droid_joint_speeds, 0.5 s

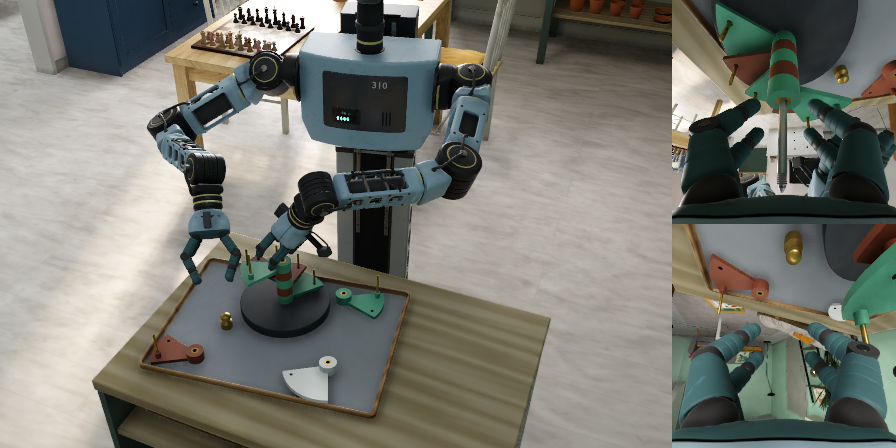R joints 37 58 -38 115 49 -62 -64, 576 -231 955, 67 22 -70, -32 95 0, 48, tips 19 -32 131, 19 33 131, -19 33 131, -19 -32 131. L joints 77 3 -74 65 97 -80 -146, 477 -125 957, -21 -48 -85, 92 -40 -1, 48, tips 19 32 131, 19 -32 131, -19 -31 131, -19 31 131. Torso joints 680. Base. Camera 1602 237 1889, -79 -16 -59, -20 98 -1

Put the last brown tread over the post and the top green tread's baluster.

[0.09, -0.32, -0.11, -0.33, -0.50, -0.15, 0.40, 0.57, 0.000, 0.000, 0.000, 0.000, 0.000, 0.000, 0.000, 0.000, 0.000, 0.000, 0.000, 0.000, 0.00, 0.43, 0.04, 0.52, -0.02, 0.13, 0.48, 0.57, 0.000, 0.000, 0.000, 0.000, 0.000, 0.000, 0.000, 0.000, 0.000, 0.000, 0.000, 0.000, -0.002, 0.000, 0.000, 0.000]
